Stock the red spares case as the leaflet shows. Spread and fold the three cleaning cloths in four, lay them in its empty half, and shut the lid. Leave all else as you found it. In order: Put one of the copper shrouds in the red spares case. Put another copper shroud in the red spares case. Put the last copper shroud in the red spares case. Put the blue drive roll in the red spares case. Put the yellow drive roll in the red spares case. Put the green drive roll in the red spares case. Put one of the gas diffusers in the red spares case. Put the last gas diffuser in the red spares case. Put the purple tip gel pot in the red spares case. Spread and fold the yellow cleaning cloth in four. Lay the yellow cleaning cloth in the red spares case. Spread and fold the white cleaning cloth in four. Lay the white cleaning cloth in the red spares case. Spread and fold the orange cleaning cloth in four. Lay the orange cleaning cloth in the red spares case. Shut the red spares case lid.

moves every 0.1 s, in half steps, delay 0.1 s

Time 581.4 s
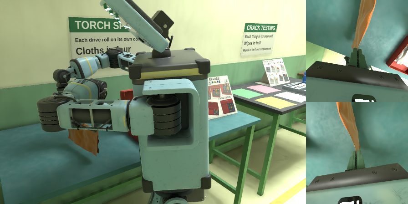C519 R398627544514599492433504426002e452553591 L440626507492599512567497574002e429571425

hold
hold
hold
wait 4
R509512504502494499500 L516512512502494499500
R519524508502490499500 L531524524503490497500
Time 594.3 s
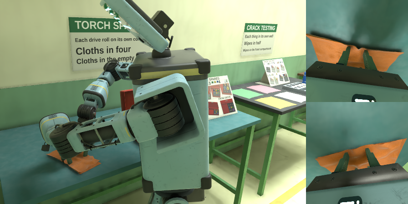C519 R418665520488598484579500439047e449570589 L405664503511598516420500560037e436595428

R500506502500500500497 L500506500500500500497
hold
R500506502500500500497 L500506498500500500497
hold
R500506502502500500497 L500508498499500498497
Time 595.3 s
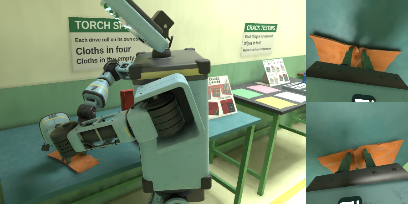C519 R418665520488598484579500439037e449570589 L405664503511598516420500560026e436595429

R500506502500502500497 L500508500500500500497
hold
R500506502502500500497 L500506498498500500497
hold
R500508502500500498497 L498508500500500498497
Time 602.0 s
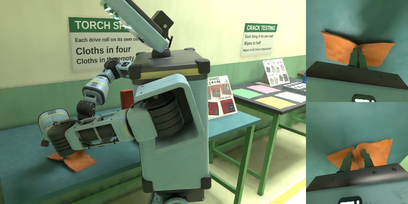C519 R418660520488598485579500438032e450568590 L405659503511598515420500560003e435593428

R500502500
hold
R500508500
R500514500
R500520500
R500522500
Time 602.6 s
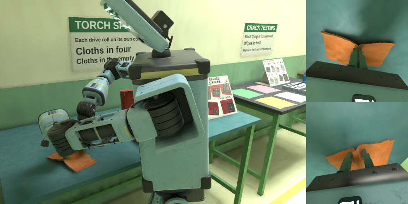C519 R418662520488598485579500438032e450568590 L405659503511598515420500560003e435593428

R500516500
R500508500
hold
hold
hold
R502500500500500500468
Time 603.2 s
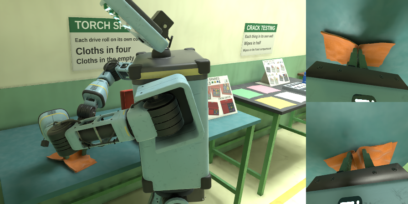C519 R418665520488598485579500438032e449570589 L405659503511598515420500560003e435593428

hold
R500500500
hold
hold
hold
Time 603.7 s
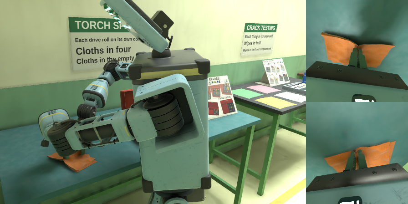C519 R418665520488598485579500438009e450570589 L405659503511598515420500560003e435593428

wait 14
R500482500 L502490500502500499500
R500464500498500500500 L502480500
R500454498 L500472500
R500456500 L500474500500498500500
R500454500502502500500 L500466500
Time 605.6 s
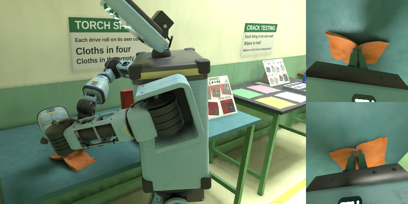C519 R418657520488598484579500438009e451567591 L405655503512598516420500560003e434591426

R500454500 L500458500
R500454500501502502500 L498454500501500502500
R500454500e505470505 L500456500
R500452500501502502500 L500454500501500502500
R500454500 L500456500
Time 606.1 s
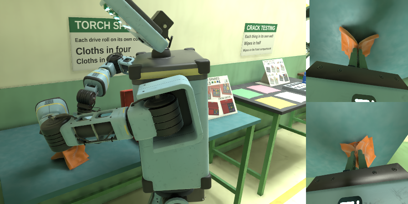C519 R418645520486598486578502437009e453560593 L405644503510598517420498559003e432586424

R500454500501502502500 L498454500501498502500
R499454496 L499454498
R493454478502502500500 L493454478
R487456458502500500500 L487458458502498500500
R484456447501500502500 L482458444
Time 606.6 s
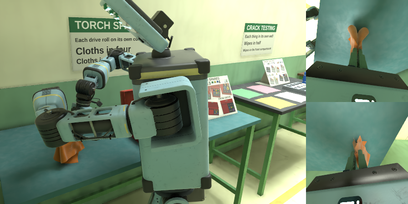C519 R417632517485598487577503436009e453554593 L404631500508598518419496559003e429581420

R482456446501500502500 L484456445501498502500
R485456449501500502500 L486456447501498502500
R485456449e474468455 L485456449501498502500
R484454447500500502500 L484456447
R485458451501500502500 L485460449500498502500
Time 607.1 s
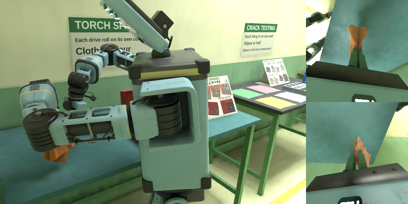C519 R412620503483598488577506436009e445547582 L400619485506598520418494557003e428576406

R490476471 L491476469
R498492489
L500500502
hold
hold
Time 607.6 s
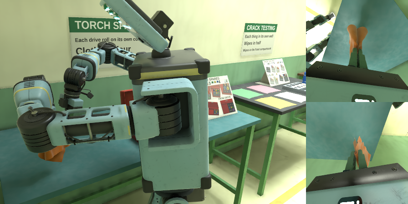C519 R411616498482598489577507436009e442544576 L398615480505598520418493556003e428573400

hold
R498500500 L499500498
L499500498
hold
hold
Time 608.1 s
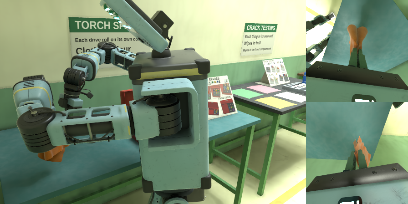C519 R410616498482598489577507436009e442544576 L398615480505598520417493556003e428573400

hold
hold
hold
hold
hold
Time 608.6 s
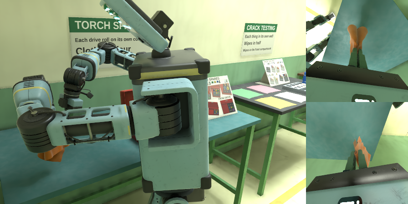C519 R410616498482598489577507436009e442544576 L398615479505598520417493556003e428573400

hold
hold
hold
hold
hold
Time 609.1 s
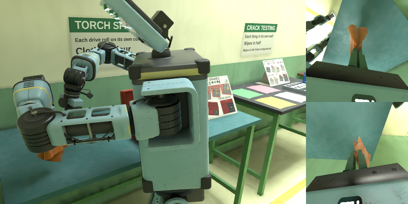C519 R410616498482598489577507436009e442544576 L398615479505598520417493556003e428573400

hold
hold
hold
R497508497495500503500 L500496500498498501500
R496514493488500507500 L500492500493498504500
R496518491486500509500 L500488500489498504500
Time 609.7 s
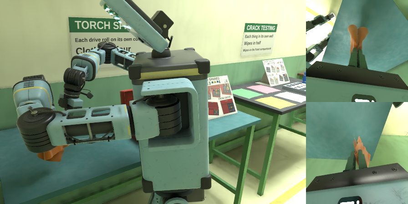C519 R410616498482598489577507436009e442544576 L398615479505598520417493556003e428572400

R494514490486500509500 L501488502489500504500
R492512490486500507500 L501490502489500504500
R491512488486498507500 L500490500489500504500
R491510486488498509500 L500490498489500504500
R491510486488500509500 L500490500491500504500
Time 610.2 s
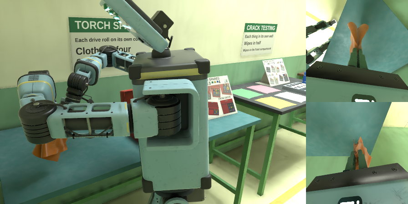C519 R408620495474593475576504436009e443550580 L398612479501600509417496556003e427568404

R491506486486500507500 L500490500491500504500
R489506485486500507500 L500490500489498504500
R489504485486500509500 L500490502489498504500
R490502483486500509500 L500490500491500504500
R490500483486500509500 L500490500491500504500
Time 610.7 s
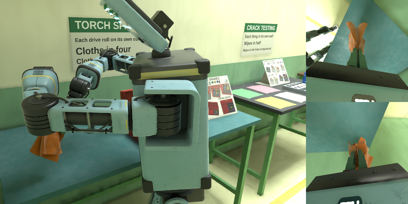C519 R406622491467587464576502435009e444555582 L398609479498600499417498555003e427564409

R490498483488500507500 L502490500491500504500
R494498490493498504500 L500494500493500503500
L500498500
R500500500498500500500 L500500500
hold
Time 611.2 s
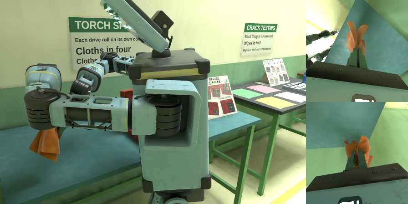C519 R404622488463582456577500436009e444558583 L398607479495600493417500555003e427562411

hold
hold
hold
L500500502
hold
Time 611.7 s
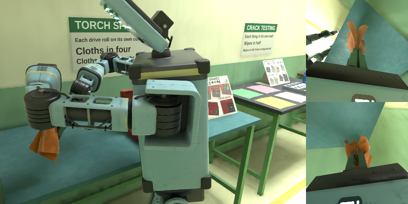C519 R404622488463582456577500436009e445558584 L398607479495600493417500555003e427562411

hold
hold
hold
hold
hold
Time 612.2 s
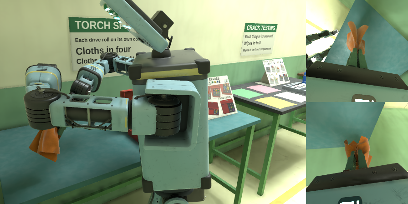C519 R404622488463582456577500436009e445558584 L398607480495600493417500555003e427562412

R501496504495500505500 L501492502491502504500e501478513
R503492507489498510500 L503484503481502510500e504456528
R505488512487496513500 L504480507478500513500e506446534
R507486512485496513500 L503480507480500514500e508448535
R506486510485498511500 L501482502480500514500e510460535
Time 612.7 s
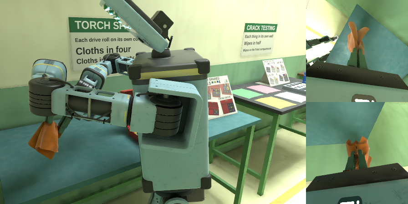C519 R404620489458575449578501437009e448560588 L399604481487597481417500556003e428554416

R504484507485498511500 L501482502480500514500e512462536
R506486508485496511500 L503482503480500514500e515458541
R508490510485496511500 L503484505478500513500e517456541
R506484510485498513500 L503480505478500513500e520458544
R508486510485498511500 L503484505480500514500e519472541
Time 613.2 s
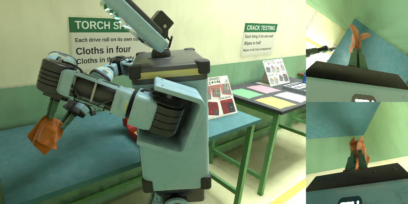C519 R406616492453563438579500439009e456565596 L399600481475589463417500556003e431543426

R504482509485496513500 L503480505480500514500
R506488508487496511500 L503484503481500512500
R505494505492498506500 L501492502488500507500
R500496502 L500496500
hold
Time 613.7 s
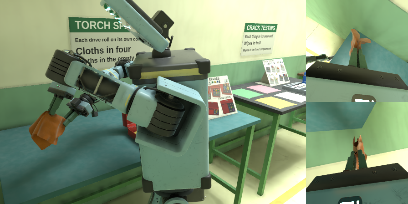C519 R408613494449552431581501441009e463569602 L400596482467580450417501556003e435538436

hold
hold
hold
hold
hold
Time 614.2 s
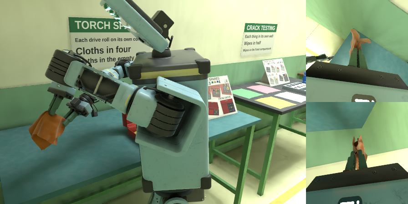C519 R407613493449552431581501441009e463569602 L400596482467580450417500556003e435538436

hold
hold
hold
hold
hold
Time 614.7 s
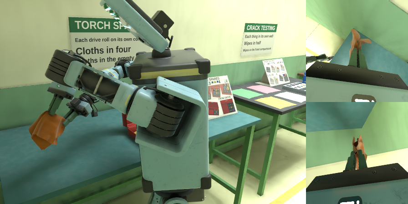C519 R407613493449552431581501441009e463569601 L400596482467580450417500556003e435538436

hold
hold
R500500500500500500540
hold
hold
hold
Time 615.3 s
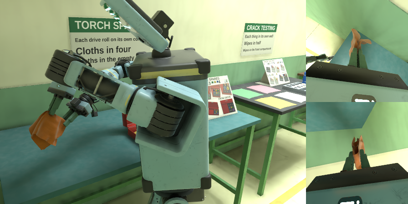C519 R407613493449552431581501441026e463569601 L400596482467580450417500556003e435538436

hold
hold
hold
hold
hold
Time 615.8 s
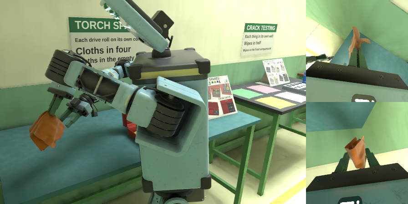C519 R407613493449552431581501441049e463569601 L400596482467580450417500556003e435538436

hold
hold
hold
hold
hold
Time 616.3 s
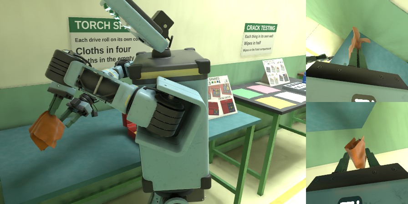C519 R407613493449552431581501441049e463569601 L400596482467580450417500556003e435538436

hold
hold
hold
hold
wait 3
R495500505500500500496
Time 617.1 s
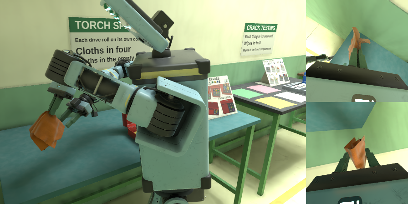C519 R407613493449552431581501441049e463569601 L400596482467580450417500556003e435538436

R490500508
hold
R498500501500500500496
hold
R500500500500500500496
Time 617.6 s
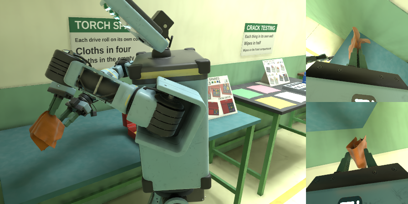C519 R406613494449552431581501441041e463568602 L400596482467580450417500556003e435538436

hold
R500500500500500500496
hold
R500500500500500500496
hold
